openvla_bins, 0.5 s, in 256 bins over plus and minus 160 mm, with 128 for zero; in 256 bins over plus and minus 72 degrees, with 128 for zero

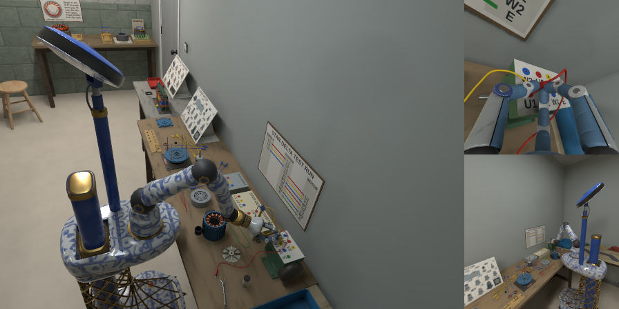R 212 380 1428, 90 42 12, -6 40 -92, 5, tips 0 -12 144, 7 8 143, -3 7 142. Base. Camera 1302, 11 -80 -59

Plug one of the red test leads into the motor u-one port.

131 122 123 129 121 137 0 128 112 138 146 139 143 111 138 143 128 128 128
